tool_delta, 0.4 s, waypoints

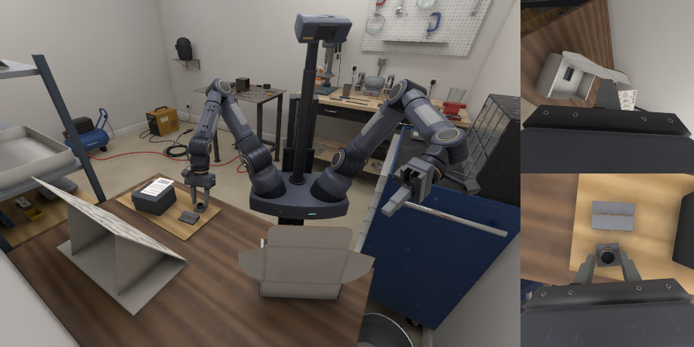R -234 597 726, -7 97 -25, -96 0 27, 42. L 298 351 405, -73 50 -47, -42 -87 -27, 0. Base. Camera 640, 1 53 85, 100 -1 0

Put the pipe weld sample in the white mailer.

R498501507500500500472 L500500500500500500501 B500500500
